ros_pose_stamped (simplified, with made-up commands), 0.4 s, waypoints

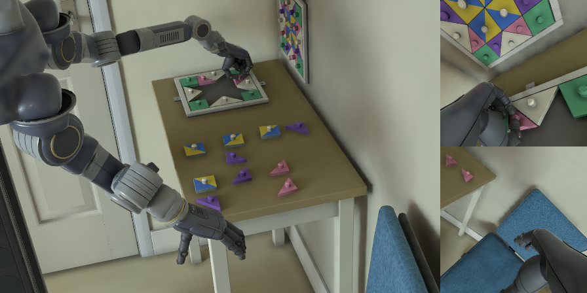R 343 -318 92, 0 0 -100, 100 0 0, 96, tips 15 -12 123, 21 106 124, 4 106 125, -13 107 122, -28 104 102. L 611 557 16, 4 1 -100, -96 -28 -4, 0, tips 18 -34 106, 19 -55 108, 6 -43 73, -10 -40 65, -22 -39 59. Base. Camera 227 -1346 1001, 13 83 -54, 97 -21 -9
right_pose: {position: {x: 0.3425, y: -0.3185, z: 0.0920}, orientation: {x: -0.707, y: -0.707, z: 0.001, w: 0.000}}
right_gripper: {position: 0.0960}
right_thumb: {thumb_x: 0.0149, thumb_y: -0.0120, thumb_z: 0.1231}
right_index: {index_x: 0.0211, index_y: 0.1056, index_z: 0.1242}
right_middle: {middle_x: 0.0040, middle_y: 0.1063, middle_z: 0.1253}
right_ring: {ring_x: -0.0125, ring_y: 0.1067, ring_z: 0.1216}
right_little: {little_x: -0.0281, little_y: 0.1044, little_z: 0.1022}
left_pose: {position: {x: 0.6108, y: 0.5570, z: 0.0161}, orientation: {x: -0.799, y: 0.601, z: -0.013, w: 0.015}}
left_gripper: {position: 0.0005}
left_thumb: {thumb_x: 0.0176, thumb_y: -0.0339, thumb_z: 0.1065}
left_index: {index_x: 0.0186, index_y: -0.0552, index_z: 0.1081}
left_middle: {middle_x: 0.0062, middle_y: -0.0435, middle_z: 0.0727}
left_ring: {ring_x: -0.0098, ring_y: -0.0404, ring_z: 0.0648}
left_little: {little_x: -0.0216, little_y: -0.0392, little_z: 0.0586}
base: {forward: 0.0000, left: 0.0000, turn_left: 0.000}

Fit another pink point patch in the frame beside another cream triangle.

right_pose: {position: {x: 0.3423, y: -0.3185, z: 0.0920}, orientation: {x: -0.707, y: -0.707, z: 0.001, w: 0.000}}
left_pose: {position: {x: 0.6108, y: 0.5568, z: 0.0138}, orientation: {x: -0.799, y: 0.601, z: -0.013, w: 0.016}}
left_gripper: {position: 0.0037}
left_thumb: {thumb_x: 0.0177, thumb_y: -0.0310, thumb_z: 0.1063}
left_index: {index_x: 0.0186, index_y: -0.0572, index_z: 0.1081}
left_middle: {middle_x: 0.0061, middle_y: -0.0437, middle_z: 0.0730}
left_ring: {ring_x: -0.0099, ring_y: -0.0399, ring_z: 0.0642}
left_little: {little_x: -0.0211, little_y: -0.0390, little_z: 0.0578}
